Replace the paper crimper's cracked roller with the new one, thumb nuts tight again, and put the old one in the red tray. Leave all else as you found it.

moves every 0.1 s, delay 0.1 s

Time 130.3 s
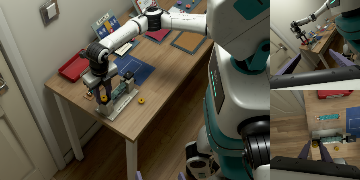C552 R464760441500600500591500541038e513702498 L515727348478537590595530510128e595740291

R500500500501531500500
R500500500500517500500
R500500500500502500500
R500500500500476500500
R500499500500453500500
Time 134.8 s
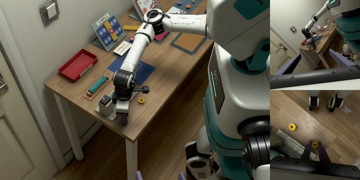C552 R486785433500600500490500400026e516709501 L515727348478537590595530510128e595740291

hold
hold
hold
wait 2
R500492500
R500482500500501500500
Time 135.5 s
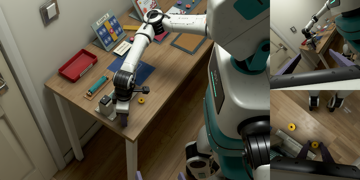C552 R486784433500600500490500400043e516708501 L515727348478537590595530510128e595740291

R499468500500505500500
R499457500500510500503
R498451501500513500500
R495451502500514500505
R484457508500515500500
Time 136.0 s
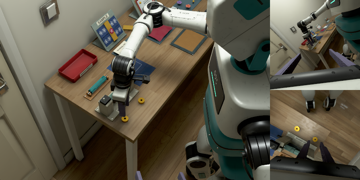C552 R485761433500600500472500404047e515698502 L515727348478537590595530510128e595740291

R472467514500517500504
R462483519500517499500
R459499520500515500500
R470515514501511500500
R484526507501508500500
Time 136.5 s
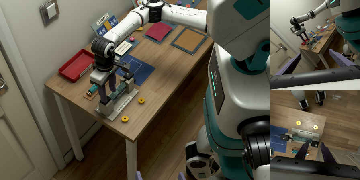C552 R467755442501600500446500416051e513694500 L515727348478537590595530510128e595740291

R494526503500505501500
R499519501
R500510500
R500504500
R500501500
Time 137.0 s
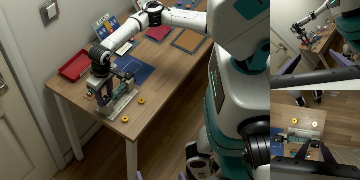C552 R465763443500600500442500418051e514698500 L515727348478537590595530510128e595740291

R500500500500500500460
R500500500500500500460
R500500500500500500460
hold
R500500500500500500461
hold
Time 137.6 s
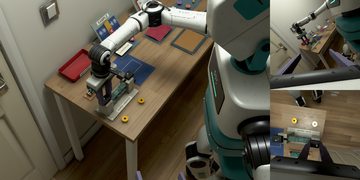C552 R465763443500600500442500418037e514698500 L515727348478537590595530510128e595740291

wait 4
R500495500
R500490500
R500489500
R500492500500504500500
R501496499500525500500
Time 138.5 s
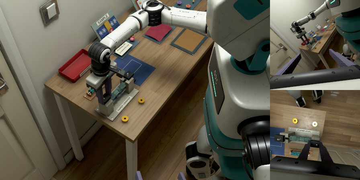C552 R465760443500600500440500420037e514696500 L515727348478537590595530510128e595740291

R502499497500547500500
R502500496500556500500
R502500497500558500500
R501500497500559500500
R500500496500559500500
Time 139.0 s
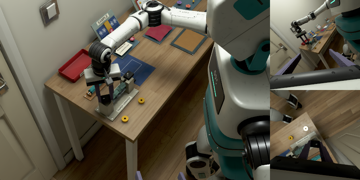C552 R466759441500600500400500497037e513698499 L515727348478537590595530510128e595740291

R499500496500559500500
R498501497500559500500
R497500498500559501500
R497500498500559501500
R497500499500558500500
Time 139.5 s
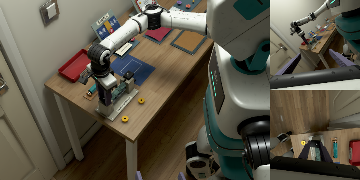C552 R465759439499600500464500593037e513700497 L515727348478537590595530510128e595740291

R497500499500558500500
R496500500500559500500
R497500501500555500500
R498500501500534500500
R499500500500512500500
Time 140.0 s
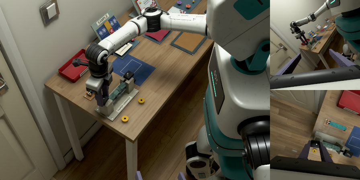C552 R464759440500600500556500583037e513702496 L515727348478537590595530510128e595740291

R500500500
hold
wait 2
R500501500
R500502500
R500504500
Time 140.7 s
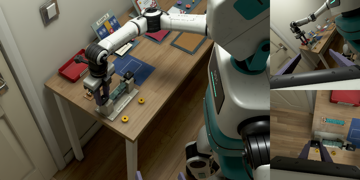C552 R464760440500600500557500582037e513702496 L515727348478537590595530510128e595740291

R500505500
hold
hold
hold
R500503500
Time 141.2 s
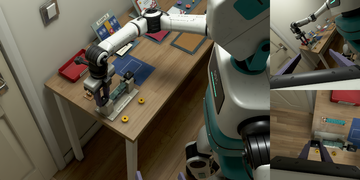C552 R464761440500600500557500582037e513703496 L515727348478537590595530510128e595740291

R500506500
R500506501
R500504501500501500513
R500502500
hold
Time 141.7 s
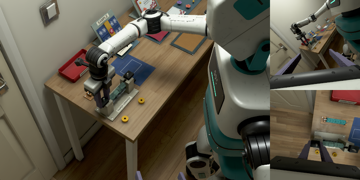C552 R464763440500600500558500582037e513704496 L515727348478537590595530510128e595740291

hold
hold
hold
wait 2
R500492500
R500484500499497501500
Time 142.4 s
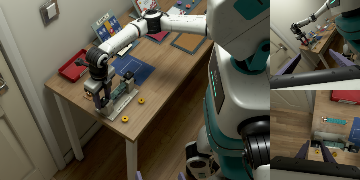C552 R464763440500600500558500582050e513703496 L515727348478537590595530510128e595740291

R500478501495485505500
R501478502490472510497
R505484508488465513500
R510493514489464515500
R513499518491464517500e540506550
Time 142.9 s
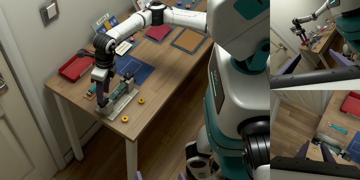C552 R466753443485597480510521597047e523703513 L515727348478537590595530510128e595740291

R515502521492465519500e546504548
R515504522494466521500
R515505522495466523500
R513507518496467525500
R509511514497470527497
